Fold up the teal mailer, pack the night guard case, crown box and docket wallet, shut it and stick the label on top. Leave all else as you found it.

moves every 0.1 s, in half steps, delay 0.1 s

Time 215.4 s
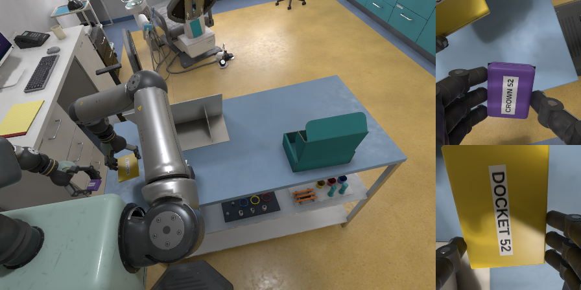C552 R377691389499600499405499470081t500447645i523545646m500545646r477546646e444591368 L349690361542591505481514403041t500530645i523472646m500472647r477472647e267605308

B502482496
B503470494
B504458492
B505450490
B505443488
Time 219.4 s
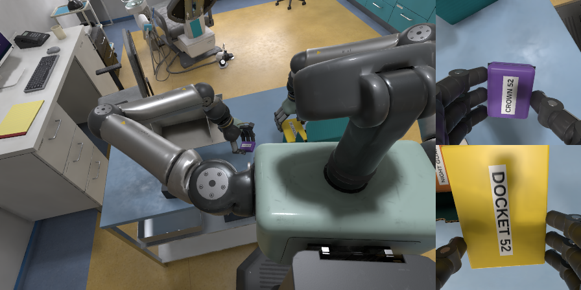C552 R553693422498600500401498488081t500447645i523545646m500545646r477546646e611591383 L503690394542591497463514408041t500530645i523472646m500472647r477472647e413605357

R585502476
R579504460
R564506442
R550508432e559496477
R528504452
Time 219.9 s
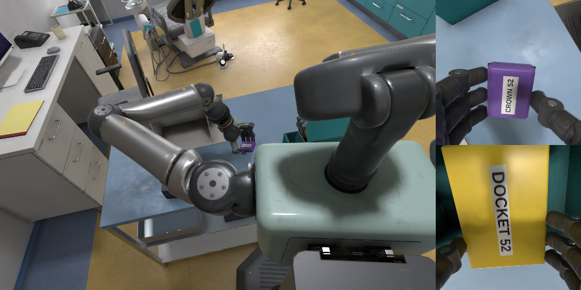C552 R576695412498600500401498488081t500447645i523545646m500545646r477546646e632589377 L503690394542591497463514408041t500530645i523472646m500472647r477472647e413605357

R509500482
hold
hold
hold
hold
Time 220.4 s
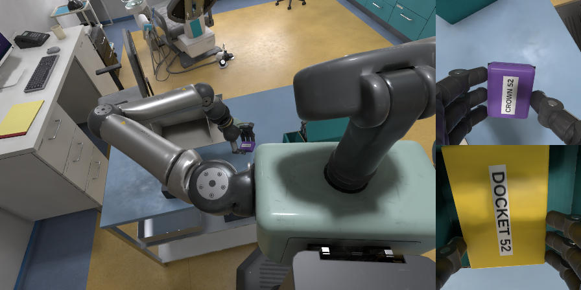C552 R578695408498600500401498488081t500447645i523545646m500545646r477546646e637589375 L503690394542591497463514408041t500530645i523472646m500472647r477472647e413605357

R503518498
R502538499
R502548499
R500548500
R501546497
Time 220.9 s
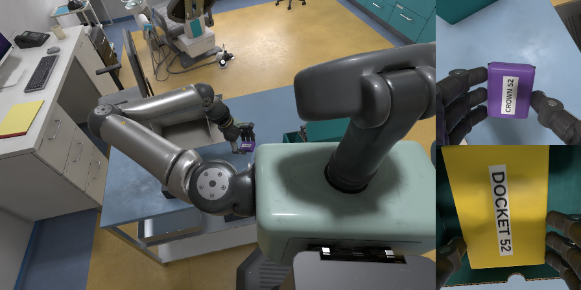C552 R578703409498600500401498489081t500447645i523545646m500545646r477546646e636593377 L503690394542591497463514408041t500530645i523472646m500472647r477472647e413605357

R502538496
R502520496e492510506
hold
hold
R502498499
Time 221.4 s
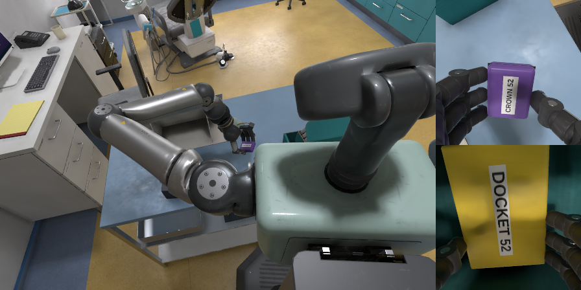C552 R578710408498600500401498488081t500447645i523545646m500545646r477546646e634598379 L503690394542591497463514408041t500530645i523472646m500472647r477472647e413605357

R502500499
R502504499
R502506499
R501506497
R502508496
R502508496
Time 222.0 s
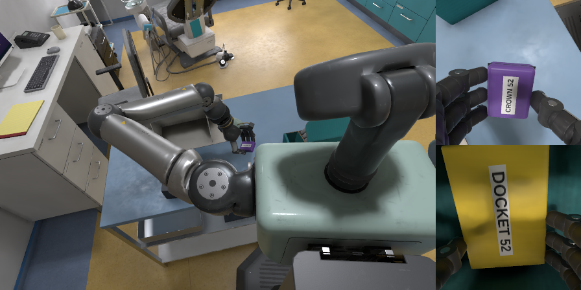C552 R578712409498600500401498488081t500447645i523545646m500545646r477546646e634599379 L503690394542591497463514408041t500530645i523472646m500472647r477472647e413605357

R502508499
R501498497
hold
hold
hold
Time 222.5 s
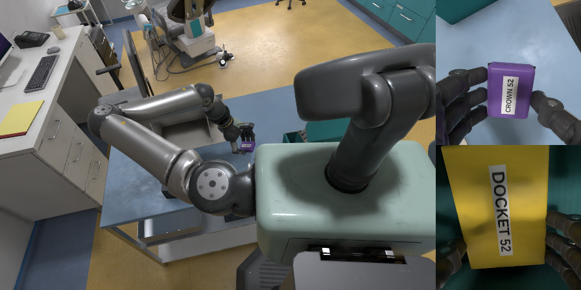C552 R578712408498600500401498488081t500447645i523545646m500545646r477545646e634599379 L503690394542591497463514408041t500530645i523472646m500472647r477472647e413605357

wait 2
Rt500506500i500496500m500497500r500497500
Rt500500499i500500501m500500501r500499500 Li500505499r500506498
Rt500499500i500501500m500501500r500501500
Ri500501500m500501500r500501500
Rt500500501i500501500m500501500r500501500
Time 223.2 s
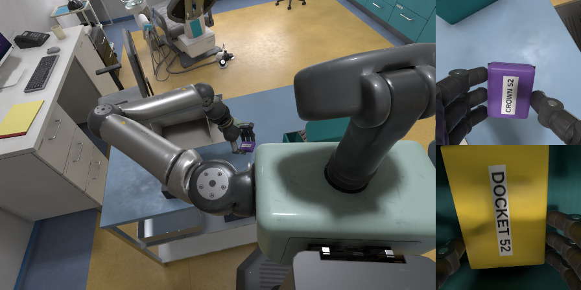C552 R578712408498600500401498488084t500445644i523546647m500546647r477546646e634599379 L503690394542591497463514408041t500530645i523472646m500472647r477472646e413605357

Rt500499500i500501500m500502500r500502500
Rt500496500i500505500m500505500r500505500
Rt500493500i500509500m500509500r500509500
Ri500510500m500510500r500510500
Rt500497500
hold
Rt500501500m500501500
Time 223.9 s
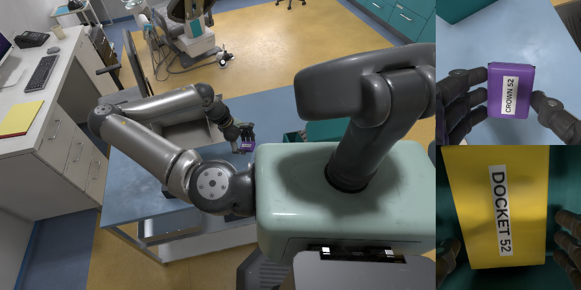C552 R578712408498600500401498489100t500439645i523556647m500557647r477557646e634599379 L503690394542591497463514408041t500530645i523472646m500472647r477472646e413605357

hold
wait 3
R499478498 L504498499
R497456499502500499500 L508498504502504503500
R499440498 L520500515504512509500
R502430503500502500500 L534500528506520515500
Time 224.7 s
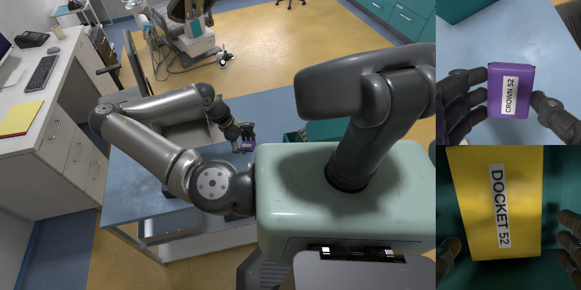C552 R577708409499600500401499488100t500440645i523557647m500558647r477558646e634597379 L504690394541591497462514409041t500530645i523472646m500472647r477472646e413604358

R518438519497508502500 L544500536505524518500
R531448539497514507500e520478484 L548500538507526522500
R547464555498518511500e528490484 L549500539509528520500
R560478563496522512500e531504486 L548500538509528520500
R571482558495524513500e536514485 L545502537509528520500
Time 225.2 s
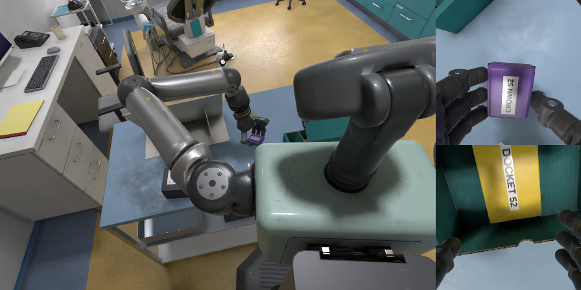C552 R582693415495600499400495496100t500440645i523557647m500558647r477558646e640589374 L512691403526596495442512419041t500530645i523472646m500472647r477472646e434597377

R580482550496524515500e541510479 L548502538509528520500
R585482536497522517500 L548502535508528519500
R587480525495522518500 L552500534507528517500
R584478513495518521500 L561502533506530513500
R575476500497514524500 L569504530506534508500e601492521
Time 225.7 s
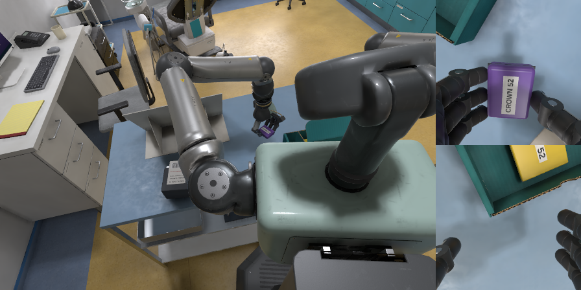C552 R605688429479598497404480520100t500440645i523557647m500558647r477558646e652592367 L526692415505600498420503440041t500530645i523472646m500472647r477472646e460592389

R558476485500508529500 L576504526503534505500
R547474473501502533500 L582502521501534502500
R541474465500500536500 L586502512502532499500
R539474461501500538500 L584504503502530499500
R538476460503498539500 L587504489502528499500e589506495
